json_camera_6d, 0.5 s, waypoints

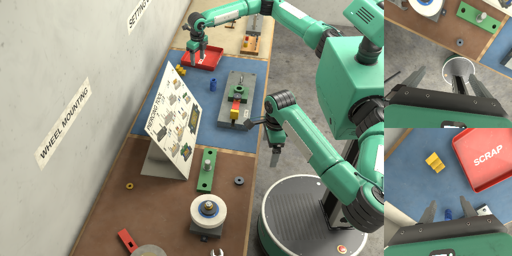R 27 -339 1839, 2 70 71, 64 -55 53, 60. L 262 75 1244, 0 71 71, -5 -70 71, 110. Base. Camera 2056, 0 -71 -71
{"right": {"position": [0.027, -0.339, 1.839], "rotation": [-0.770, -0.444, 0.459, 0.638, -0.554, 0.534], "gripper": 0.060}, "left": {"position": [0.262, 0.075, 1.244], "rotation": [-0.999, 0.034, -0.031, -0.046, -0.704, 0.708], "gripper": 0.110}, "base": [0.000, 0.000, 0.000]}

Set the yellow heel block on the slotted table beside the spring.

{"right": {"position": [-0.061, -0.356, 1.890], "rotation": [-0.975, -0.153, 0.163, 0.224, -0.693, 0.685], "gripper": 0.060}, "left": {"position": [0.262, 0.075, 1.244], "rotation": [-0.999, 0.034, -0.031, -0.046, -0.705, 0.708], "gripper": 0.110}, "base": [0.000, 0.000, 0.000]}
